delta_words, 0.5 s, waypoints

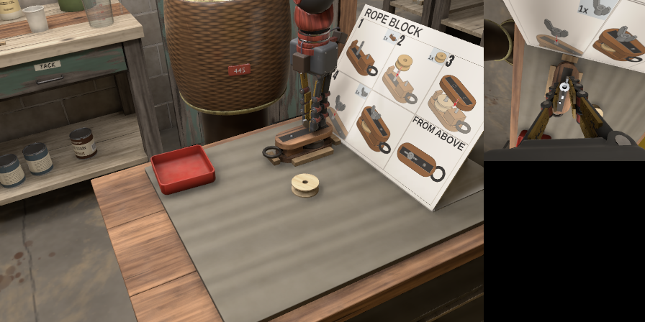R 123 529 909, 0 100 -1, 67 -1 -75, 19. Camera 621, -4 57 82, 100 7 0

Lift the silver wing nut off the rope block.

R up 9 ccw 17 close 19
